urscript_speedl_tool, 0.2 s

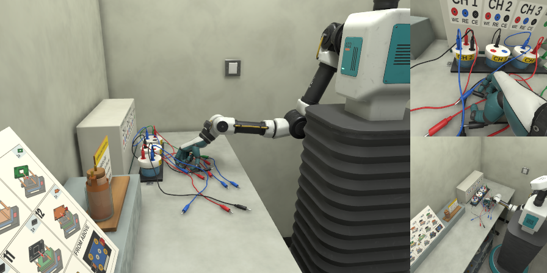R -76 506 1071, -13 87 -47, -96 0 26, 19, tips 18 22 116, 16 69 116, 6 43 72, -10 40 64, -21 39 57. Base. Camera 512, 0 33 95, 100 0 0

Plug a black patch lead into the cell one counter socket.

speedl(in_tool([-0.002, 0.040, 0.027, 0.00, 0.00, 0.00]), a=5)
rq_move(255)
set_thumb([0.009, 0.052, -0.033])
set_index([0.010, -0.046, -0.033])
set_middle([0.000, 0.000, -0.014])
set_ring([0.000, 0.000, -0.014])
set_little([0.003, 0.003, -0.007])
set_base([0.000, 0.000, 0.00])
